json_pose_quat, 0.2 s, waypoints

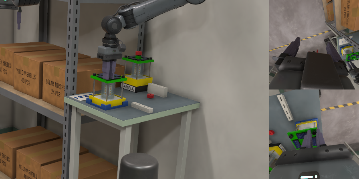R 139 -130 920, -1 0 -100, -52 86 1, 18. L 392 279 1072, 0 0 -100, 0 -100 0, 94. Base. Camera -1610 219 1339, 94 -25 -25, -24 -97 8
{"right": {"position": [0.139, -0.130, 0.920], "rotation": [0.003, 0.268, -0.963, -0.002], "gripper": 0.018}, "left": {"position": [0.392, 0.279, 1.072], "rotation": [0.000, 1.000, 0.000, 0.000], "gripper": 0.094}, "base": [0.000, 0.000, 0.000]}

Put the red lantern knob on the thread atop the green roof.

{"right": {"position": [0.143, -0.136, 0.945], "rotation": [0.003, 0.263, -0.965, -0.001], "gripper": 0.046}, "left": {"position": [0.393, 0.279, 1.072]}}
